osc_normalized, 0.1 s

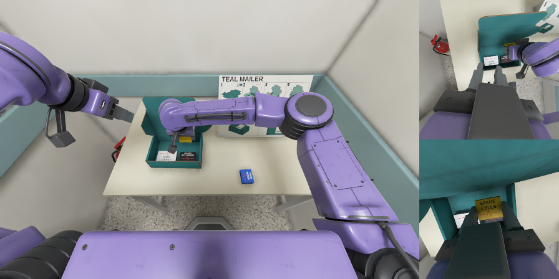R 482 105 116, 31 0 -95, -1 -100 0, 55. L 407 247 322, 46 -15 -88, -31 -95 1, 28. Base. Head 0 55. Camera 122 0 609, 57 0 -82, 0 -100 0

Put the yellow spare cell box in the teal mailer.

[0.017, 0.006, -0.090, 0.000, 0.000, 0.000, -0.11, 0.000, 0.000, 0.000, 0.000, 0.000, 0.000, 0.41, 0.000, 0.000, 0.000, 0.000, 0.000]
